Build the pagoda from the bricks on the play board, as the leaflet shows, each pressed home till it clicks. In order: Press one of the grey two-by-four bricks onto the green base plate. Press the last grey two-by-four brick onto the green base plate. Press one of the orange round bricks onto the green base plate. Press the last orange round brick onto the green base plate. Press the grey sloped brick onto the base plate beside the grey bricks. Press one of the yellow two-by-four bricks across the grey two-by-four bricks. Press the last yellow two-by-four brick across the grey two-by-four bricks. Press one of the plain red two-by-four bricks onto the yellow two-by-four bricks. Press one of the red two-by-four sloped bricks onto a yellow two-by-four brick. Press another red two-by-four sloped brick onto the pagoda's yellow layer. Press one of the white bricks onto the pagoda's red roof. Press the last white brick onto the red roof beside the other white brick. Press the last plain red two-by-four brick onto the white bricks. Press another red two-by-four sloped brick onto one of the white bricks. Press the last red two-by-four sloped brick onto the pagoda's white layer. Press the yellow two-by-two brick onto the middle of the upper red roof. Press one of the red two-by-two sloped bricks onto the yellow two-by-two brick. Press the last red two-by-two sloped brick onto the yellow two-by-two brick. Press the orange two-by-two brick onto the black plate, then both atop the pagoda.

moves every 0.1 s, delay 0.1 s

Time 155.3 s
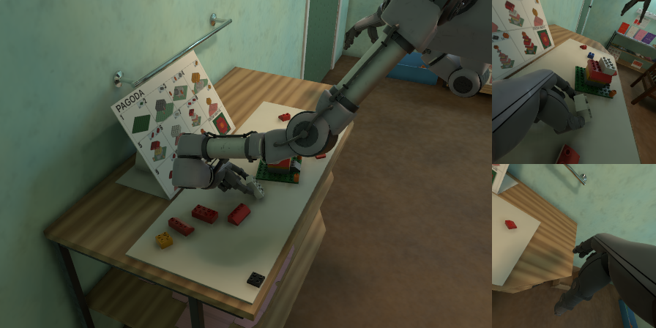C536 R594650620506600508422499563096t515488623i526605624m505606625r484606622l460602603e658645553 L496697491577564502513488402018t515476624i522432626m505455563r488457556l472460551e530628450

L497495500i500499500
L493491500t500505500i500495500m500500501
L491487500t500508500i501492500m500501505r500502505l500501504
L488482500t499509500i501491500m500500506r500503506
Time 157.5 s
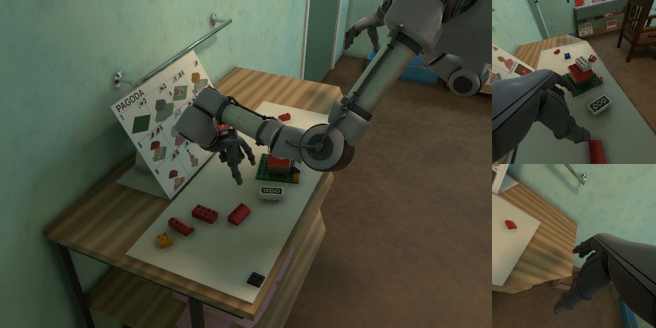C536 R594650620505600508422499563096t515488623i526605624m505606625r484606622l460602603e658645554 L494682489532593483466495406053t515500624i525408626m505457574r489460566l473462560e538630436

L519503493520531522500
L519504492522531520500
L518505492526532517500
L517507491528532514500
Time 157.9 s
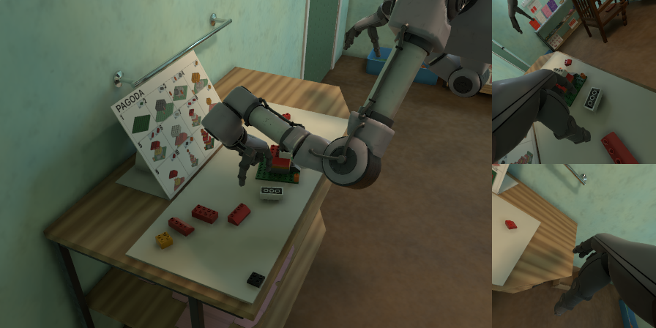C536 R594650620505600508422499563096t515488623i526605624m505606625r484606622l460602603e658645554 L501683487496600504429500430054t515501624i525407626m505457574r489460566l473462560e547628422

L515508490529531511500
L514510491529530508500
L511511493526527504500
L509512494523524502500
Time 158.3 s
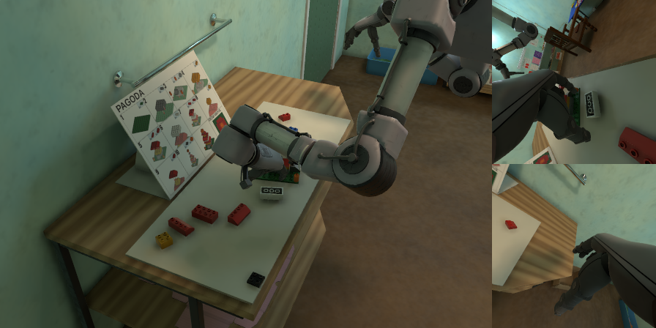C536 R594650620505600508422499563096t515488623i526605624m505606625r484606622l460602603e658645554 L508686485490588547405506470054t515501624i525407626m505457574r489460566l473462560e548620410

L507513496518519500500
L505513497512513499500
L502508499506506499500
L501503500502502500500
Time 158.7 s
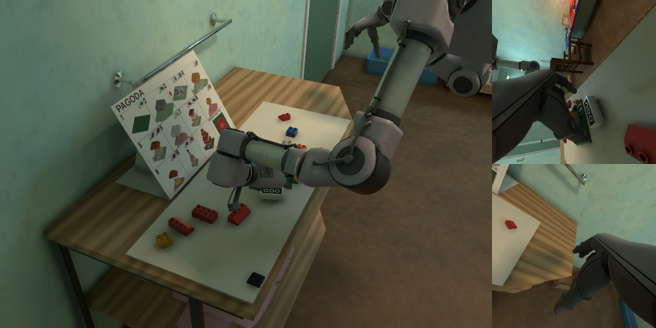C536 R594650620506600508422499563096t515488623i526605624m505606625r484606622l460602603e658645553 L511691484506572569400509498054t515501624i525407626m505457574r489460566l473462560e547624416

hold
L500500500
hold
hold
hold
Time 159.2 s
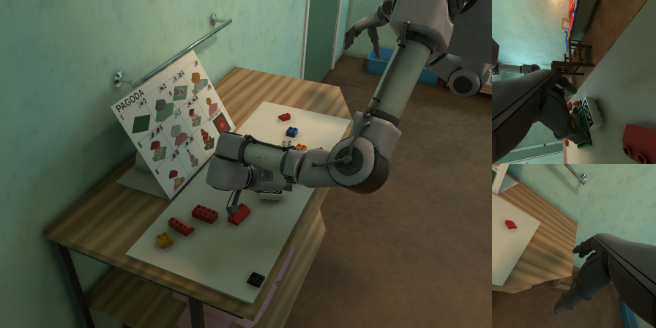C536 R594650620505600508422499563096t515488623i526605624m505606625r484606622l460602603e658645553 L512691484507571571400509500054t515501624i525407626m505457574r489460566l473462560e547625417

L500509505
L500518510
L502520513
L501517511
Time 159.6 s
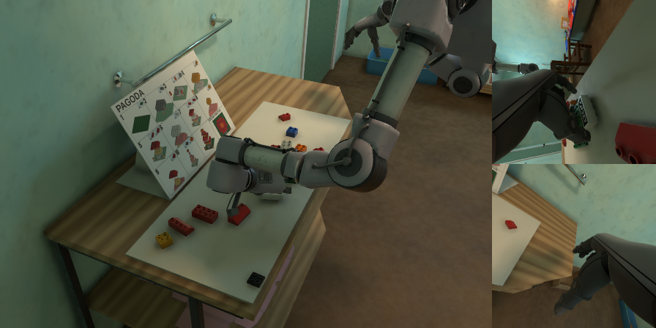C536 R594650620506600508422499563096t515488623i526605624m505606625r484606622l460602603e658645553 L512696486507570571400509500054t515501624i525407626m505457574r489460566l473462560e548628421

L501512507
L500508504
hold
hold
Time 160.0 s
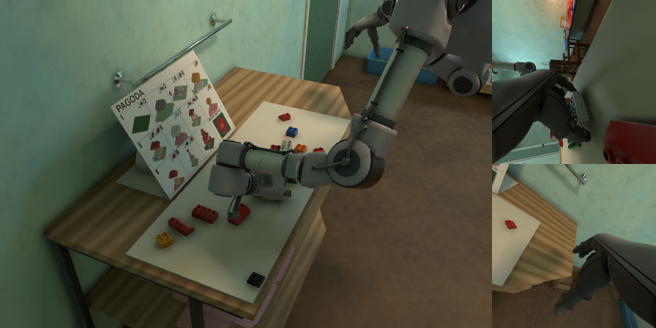C536 R594650620506600508422499563096t515488623i526605624m505606625r484606622l460602603e658645553 L512701489507571571400509500054t515501624i525407626m505457574r489460566l473462560e549631427

hold
Lt500497500i500502500
Lt500495500i500504500
hold
Lt500496500i500504500
Lt500495500i500504500
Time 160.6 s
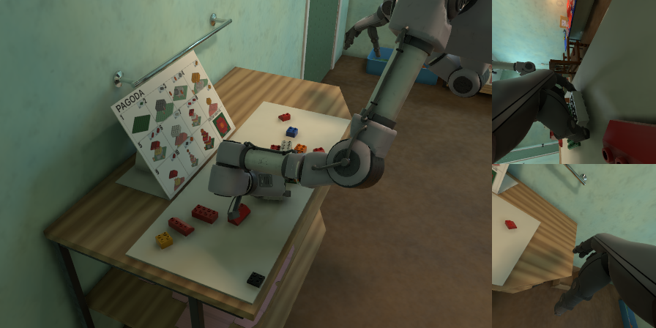C536 R594650620505600508422499563096t515488623i526605624m505606625r484606622l460602603e658645553 L512701489507571570400509500047t515496624i524411626m505457574r489460566l473462560e549632427

Li500504500
Lt500496500i500504500
Lt500497500i500504500
Lt500497500i500504500
Lm500500499r500500499
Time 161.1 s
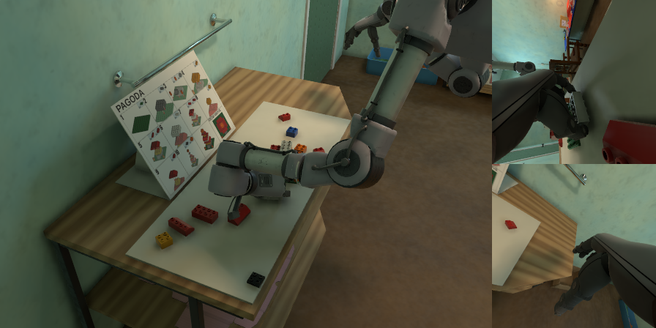C536 R594650620506600508422499563096t515488623i526605624m505606625r484606622l460602603e658645553 L512701489507571570400509500040t515492624i524416626m505457574r489460566l473462560e549632427

Lt500492500i499508500m500500497r500500497l500500498
L501497500t501488500i499512499
L501495501m500500497r500500497l500500497
L500493500499500500500t501487499i499512498m500500497r500500497
L500491500m500500497r500500497l500500498
L500486500497498500500i499512499m500500497r500500497l500500498
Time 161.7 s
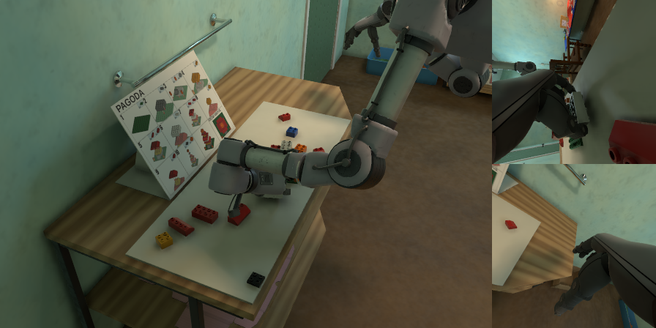C536 R594650620505600508422499563096t515488623i526605624m505606625r484606622l460602603e658645553 L512699489507571570400509500039t514491625i524418626m505457570r489460562l473462557e549631426

L501484500494494500500t502487499m500500497r500499497l500500498
L502488501485484500500
L504494502476475498500m500500497r500499498l500499498
L504498503472471495500
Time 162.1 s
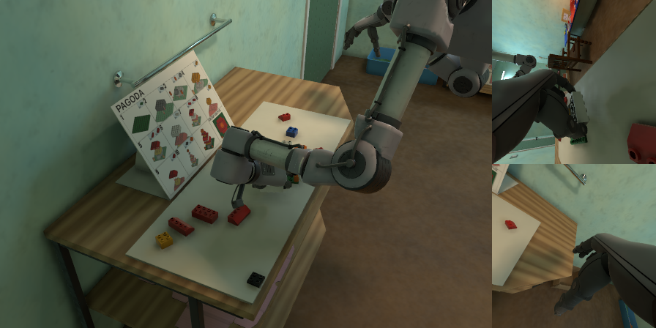C536 R594650620505600508422499563096t515488623i526605624m505606625r484606622l460602603e658645553 L512694489500579562401508489038t514490624i524417626m505456566r488459558l473462554e551628419

L503499505471470493500
L501499505472470490500t503488499m500499498r500499499l500499498
L500499504474471487500
L498501503475470484500
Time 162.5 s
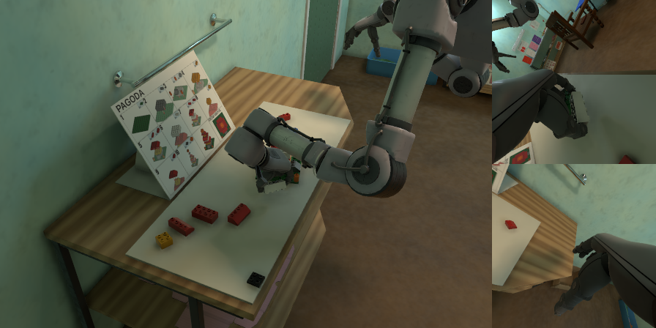C536 R594650620506600508422499563096t515488623i526605624m505606625r484606622l460602603e658645553 L513694489490597523416504447038t514490624i524417626m505456564r488459557l472461552e557631420

L498502502476470481500
L498503502478470478500
L497504501481470476500
L497505500485471475500
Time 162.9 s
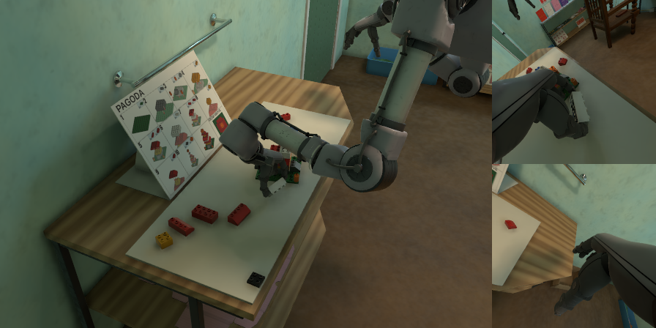C536 R594650621506600508422499563096t515488623i526605624m505606625r484606622l460602603e658645553 L513695489515598489446499416039t515490624i524417626m505455563r488458556l472460551e555635430

L497507498487471474500
L497507498490474476500
L497507498493477479500
L498508498497482484500
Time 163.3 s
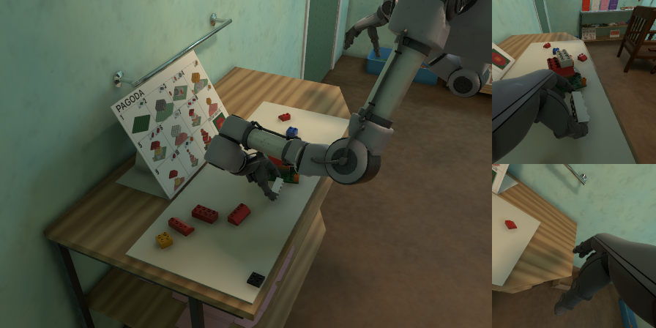C536 R594650620505600508422499563096t515488623i526605624m505606625r484606622l460602603e658645553 L514697488555582486483494402039t515490624i524417626m505455563r488458556l472460551e549635435

L499508498499488488500
L500505499499494494500
Lt500487499r500499499l500499500
hold
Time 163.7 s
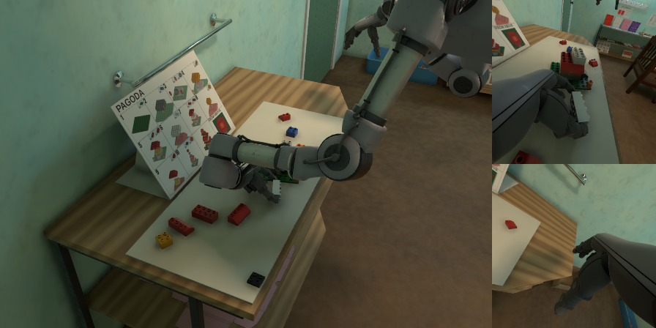C536 R594650620505600508422499563096t515488623i526605624m505606625r484606622l460602603e658645553 L513699488571570495501492400039t515490624i524417626m505455563r488458556l472460551e545634436

hold
hold
hold
Lt503488500
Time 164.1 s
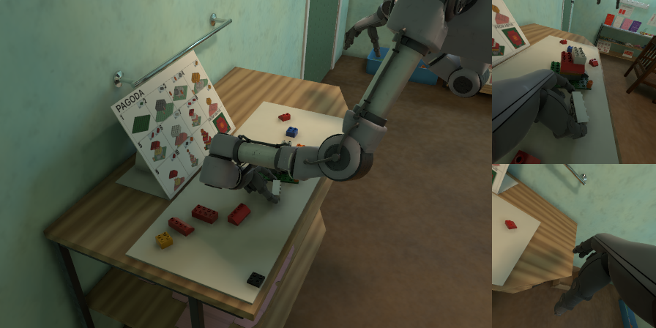C536 R594650620505600508422499563096t515488623i526605624m505606625r484606622l460602603e658645553 L514699488570571495501492400039t514490624i524417626m505455563r488457556l472459551e546634436

hold
hold
L500503500
L500505500
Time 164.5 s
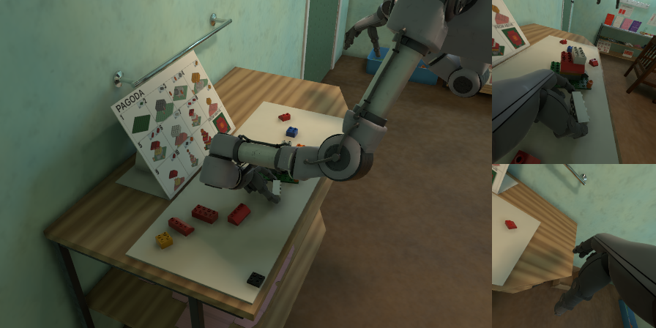C536 R594650620506600508422499563096t515488623i526605624m505606625r484606622l460602603e658645553 L514699488570571495501492400039t515490625i524417626m505455563r488457556l472459551e546634436

L500505501
hold
L499501500
hold
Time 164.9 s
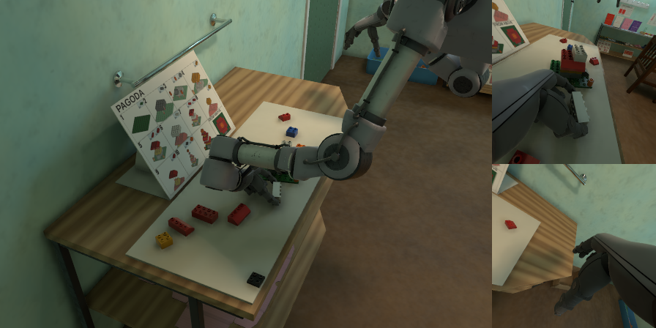C536 R594650620506600508422499563096t515488623i526605624m505606625r484606622l460602603e658645553 L514701488570571495501492400039t515490625i524417626m505455563r488457556l472459551e545634437

hold
hold
L501500500500499500500t501494500i500506500
Lt500501500i500501500
Li500499500
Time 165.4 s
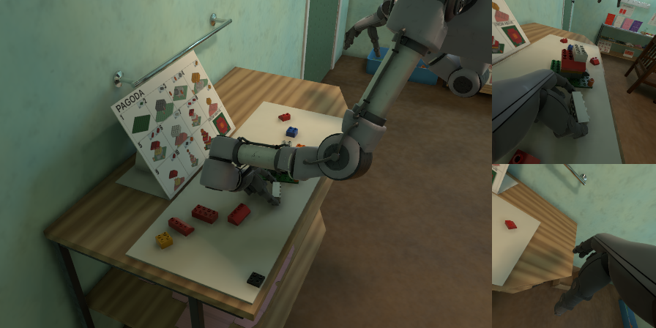C536 R594650620505600508422499563096t515488623i526605624m505606625r484606622l460602603e658645553 L514701488570571495502492400040t515491625i524417626m505455563r488457556l472459551e545634437

hold
Lt500501500i500499500
L500500499500500501500i500499500
L501499499501500507500t500505500i500495500m500500501
L502498499502500515500t501508500i501492500m500501505r500502505l500502504
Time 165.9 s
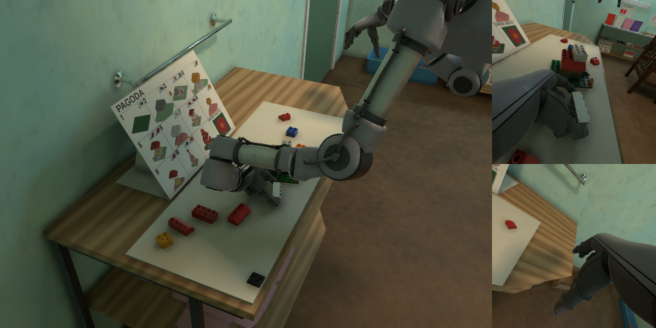C536 R594650620506600508422499563096t515488623i526605624m505606625r484606622l460602603e658645553 L514701488570571496502492400043t514493625i524415626m505455563r488457556l472459551e546634437

L505497499502500525500m500500506r500501505l500501504
L506497499503501532500t500503500m500500506r500501505l500501504
L507497500504501535500m500500506r500501505l500501504
L507498500504500535500m500501505r500501505l500501504
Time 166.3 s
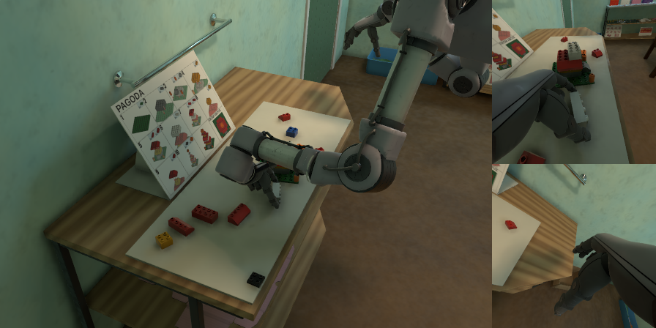C536 R594650620505600508422499563096t515488623i526605624m505606625r484606622l460602603e658645554 L514701488544590497503495400054t515500625i525408626m505456569r488458560l473461555e556633424

L507498500504500535500r500501504l500501503
L507499500504501536500
L506500499504501534500
L506500499503500530500
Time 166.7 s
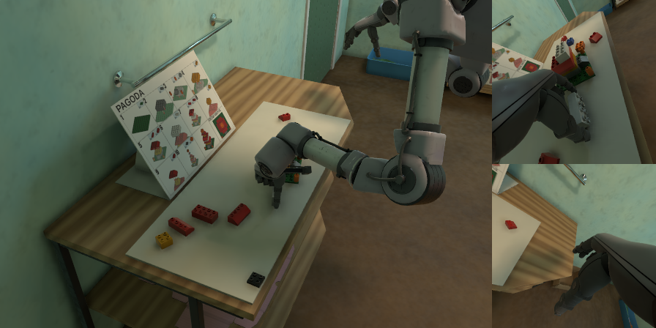C536 R594650620505600508422499563096t515488623i526605624m505606625r484606622l460602603e658645554 L515700488495600502503502400053t515500625i525407626m505457574r489460566l473462559e576631414

L504501499502500524500
L502501500501500517500
L501501500500500510500
hold
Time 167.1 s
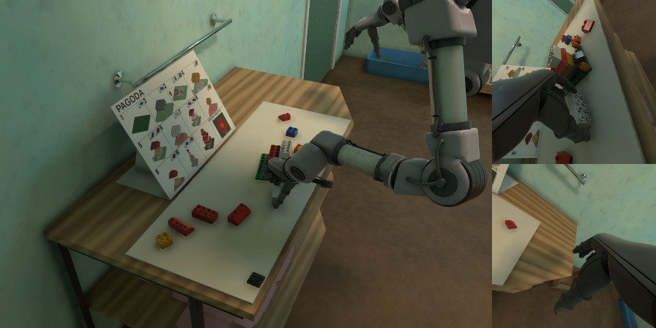C536 R594650620506600508422499563096t515488623i526605624m505606625r484606622l460602603e658645553 L515700488461592505501506400053t515500625i525407626m505457574r489460566l473462559e593631415

hold
hold
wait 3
L500500499501500500500t500499500i500503500
L500501499t500497500i499504500
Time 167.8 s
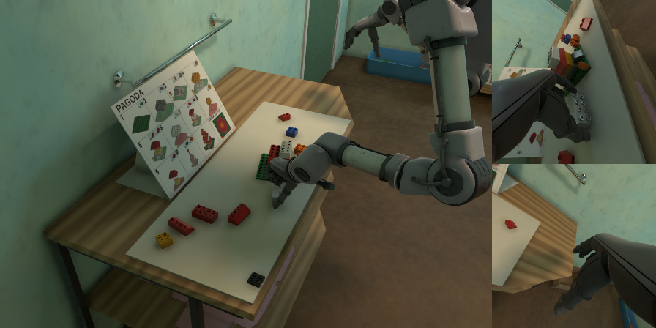C536 R594650620506600508422499563096t515488623i526605624m505606625r484606622l460602603e658645553 L515700488458591505501506400053t515500625i525407626m505457574r489460566l473462559e595631416

Li499504500
L500500500500501500500t500497500i499504500
Lt500497500i499504500
Li499504500
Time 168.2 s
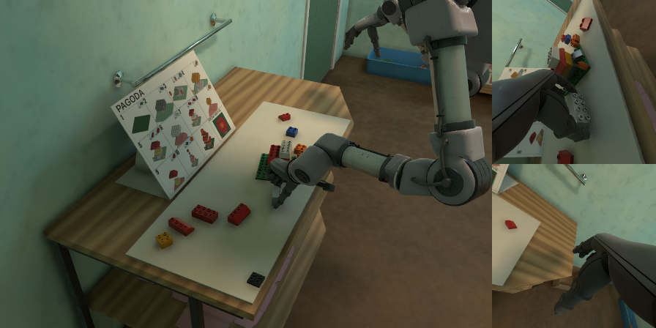C536 R594650620506600508422499563096t515488623i526605624m505606625r484606622l460602603e658645553 L515700487458591506500507400047t515497625i524412626m505457574r489460566l473462559e595630415

Lt500497500i499504500
Li500504500
Lt500498500i500505500
Lt500498500i500505500
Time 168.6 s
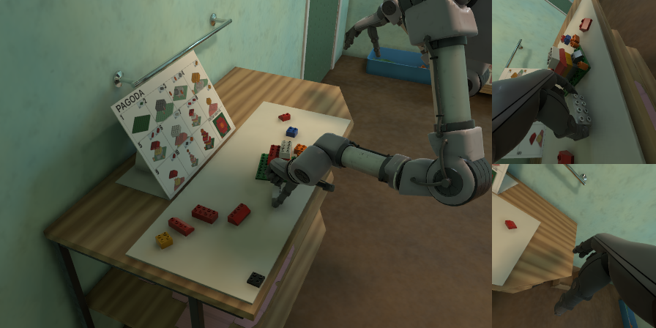C536 R594650620506600508422499563096t515488623i526605624m505606625r484606622l460602603e658645553 L515700487458591506500507400042t515494625i524417626m505457574r489460566l473462559e594630415

Lt500499500i500503500
Lt500493500i499507499m500500498r500500498l500500498
Lt501487500i499511499m500500497r500500497
L500498500m500500497l500500497
L500495500499499499500t501486499i499512498m500500497r500500497
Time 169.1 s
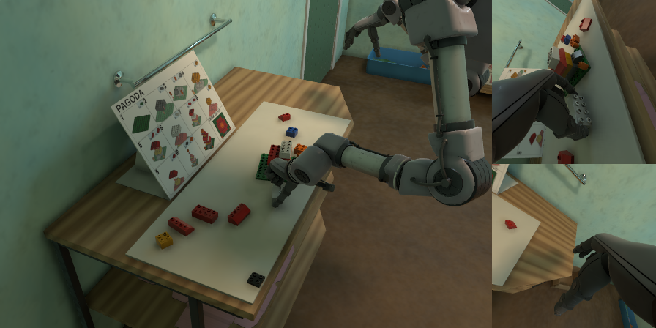C536 R594650620506600508422499563096t515488623i526605624m505606625r484606622l460602603e658645553 L515700487458591506500507400040t514493625i524420626m505457571r489460564l473462557e594630415

L499494501499499493500m500500497r500500497l500500498
L497496501498500485500i499513498m500500497l500500498
L494496501498500476500t502487500m500500497r500500497l500500498
L493497500497500468500
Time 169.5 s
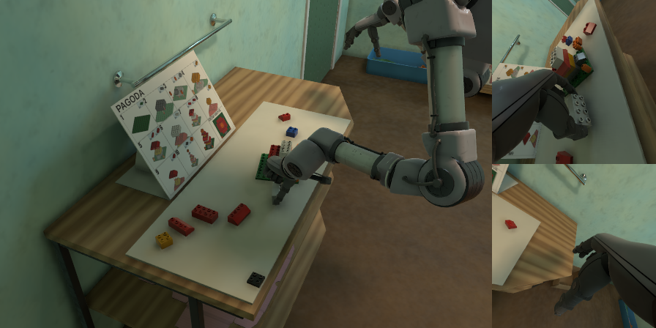C536 R594650620506600508422499563096t515488623i526605624m505606625r484606622l460602603e658645553 L515698488472596504501505400039t514493624i524420625m505457568r489460560l473462555e590630414

L492499500496500464500t503487500m500500497r500499497l500499498
L492500500496501463500
L492501501496500462500
L493503501496500463500m500499498r500499499l500499498
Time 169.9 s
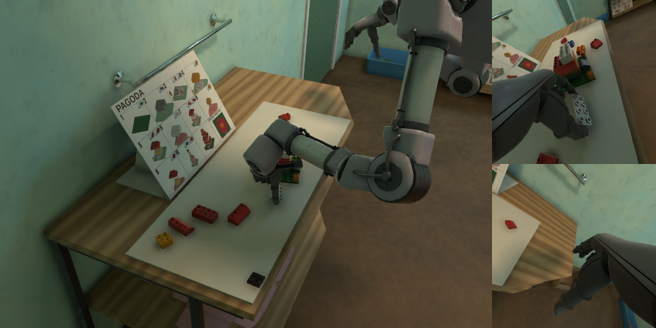C536 R594650620506600508422499563096t515488623i526605624m505606625r484606622l460602603e658645553 L514698487520598499502499400040t515493625i523420625m505457565r488459557l473461552e567630415

L494504501497500466500
L495504501497500470500
L497504501498500477500
L498503501498500483500
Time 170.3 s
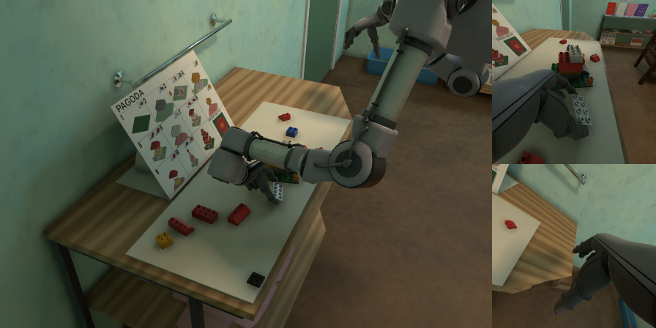C536 R594650620506600508422499563096t515488623i526605624m505606625r484606622l460602603e657645553 L514699487562578495501494400040t515493625i523420625m505456563r488458556l472460551e550633429

L499502500499500491500
hold
hold
hold
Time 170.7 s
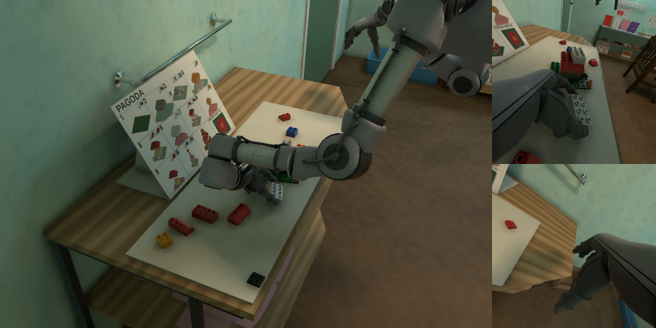C536 R594650620505600508422499563096t515488623i526605624m505606625r484606622l460602603e658645553 L513699488571571495500493400040t515493625i523420625m505456563r488458556l472460551e545634436

hold
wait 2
L500502500
L500504500
L500505501
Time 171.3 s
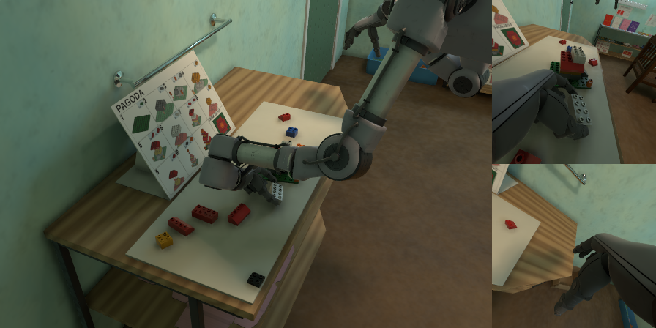C536 R594650620506600508422499563096t515488623i526605624m505606625r484606622l460602603e658645553 L514700488570571495500493400040t515493625i523420625m505456563r488458556l472460551e545634437

hold
L500501500
hold
hold
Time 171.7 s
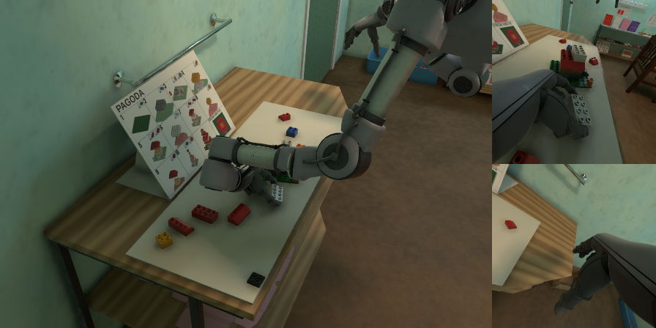C536 R594650620506600508422499563096t515488623i526605624m505606625r484606622l460602603e658645553 L514701488570571495500493400040t515493625i523420625m505456563r488458556l472460551e545634438

hold
L499500500t500490500i499509499m500499500r500499499
Lt500497500i500503500m500499500r500499500
Lt500501500i500499500m500501500r500501500
Lm500501500r500501501
Lt501501500i500499500
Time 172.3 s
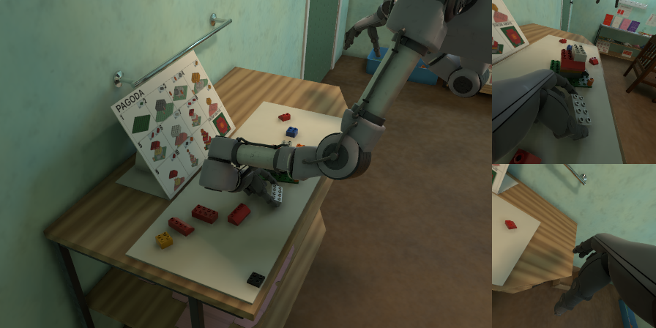C536 R594650620505600508422499563096t515488623i526605624m505606625r484606622l460602603e658645553 L513701488570571495500493400042t514494625i524419625m505455563r488457556l472460551e545634438

L500499500500501501500
L501495500501501508500t500503500i500497500
L502489499502502516500t500507500i501492500m500500503r500501502l500501502
L504484497504504527500t500508500i501490500m500500506r500501505l500501504
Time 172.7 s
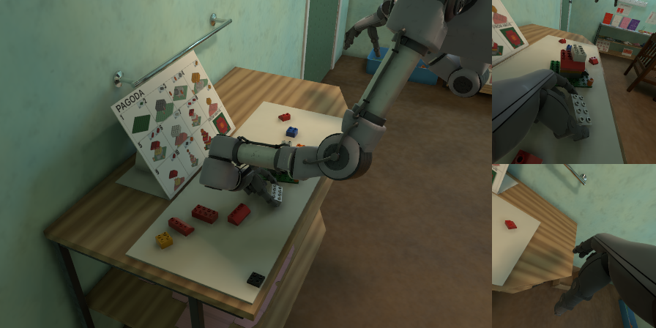C536 R594649621505600508422499563096t515488623i526605624m505606625r484606622l460602603e658645553 L513700488567574495499493400044t515496625i524417626m505456563r488458557l472460551e546634436

L505481497505505535500t501505500m500500506r500501505l500501504
L507484499506505536500t500501500m500500506r500501506l500501505
L507489499505505532500t500498500m500500505l500501505
L505494500504504525500m500500504r500500503
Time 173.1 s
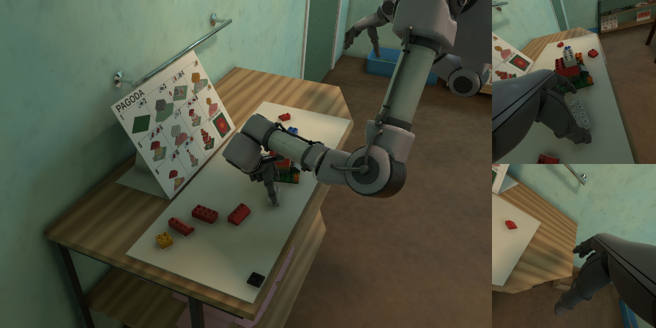C536 R594650620505600508422499563096t515488623i526605624m505606625r484606622l460602603e658645554 L513694487528596496495498400056t515503625i525407626m505456570r489460563l473462555e558629417

L503497500503503518500
L501500500502501510500r500500501
Lm500500501
L500500500
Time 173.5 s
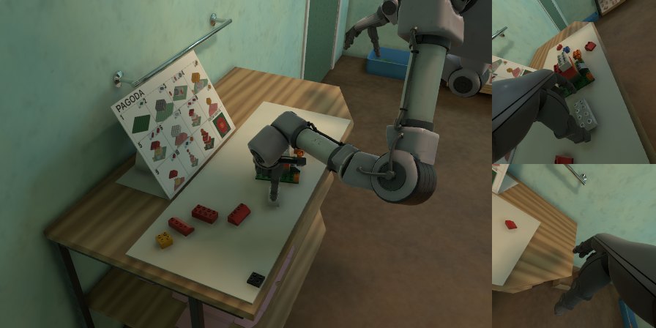C536 R594650620505600508422499563096t515488623i526605624m505606625r484606622l460602603e658645553 L514693487501600500491500400054t515501625i525407626m505456574r489460565l473462559e567627411

hold
hold
hold
Li500499500m500500501
Lt500503500i500496501m500499512
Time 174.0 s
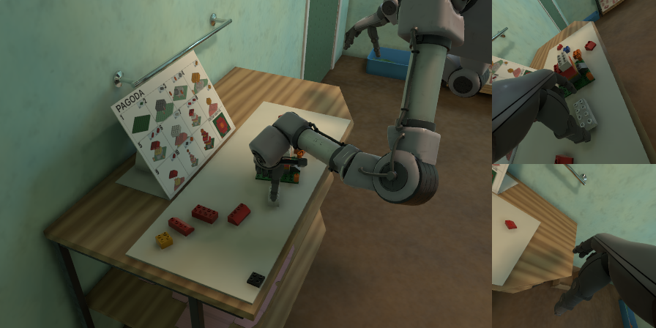C536 R594650620506600508422499563096t515488623i526605624m505606625r484606622l460602603e658645553 L514693487501600500491500400054t515501625i525407626m505456574r489460566l473462559e567627410

Lt500507499i501492500m500487533
Lt500509498i501491499m500457546
Lt500508498i501493498m500443536
Li501495498m500453515
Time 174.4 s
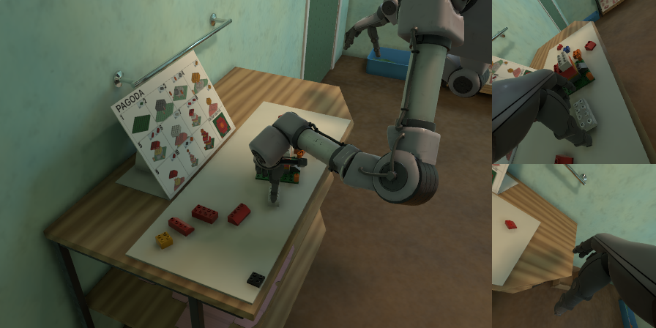C536 R594650620506600508422499563096t515488623i526605624m505606625r484606622l460602603e658645553 L514693487501600500491500400079t515508623i526398625m505430619r489460566l473462559e567627410

Lt500503500i500497500m500476502
Lm500491499
Lm500497500
hold
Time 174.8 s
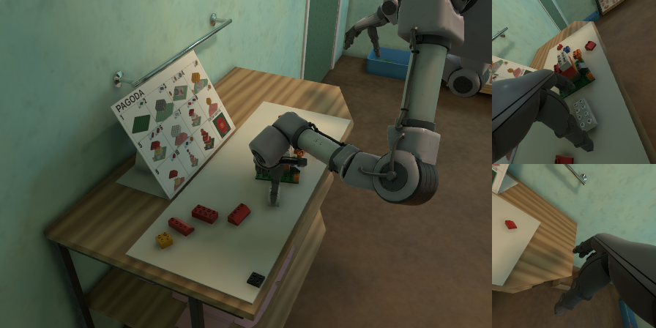C536 R594650620505600508422499563096t515488623i526605624m505606625r484606622l460602603e658645553 L514693487501600500491500400096t515513623i526394624m505394625r489460566l473462559e567627410

hold
L500502500500501501500t500497501i499508501m500504500
L500504500t500493501i499510501m500508500
L500504501t500490501i499508501m500510500
Lt500494500i500505500m500505500
